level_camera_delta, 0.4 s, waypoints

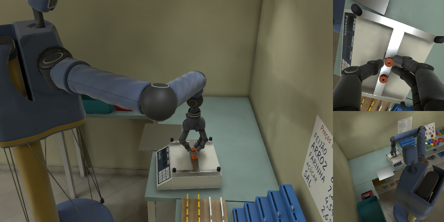R 123 917 1263, 1 100 0, 96 -1 27, 20, tips 0 -23 176, 15 20 177, -15 20 177. Base. Camera 1048, 0 49 87, 100 1 0

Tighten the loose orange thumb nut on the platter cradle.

R501499499500409500504t500499500i500503501m500502501 B500500500
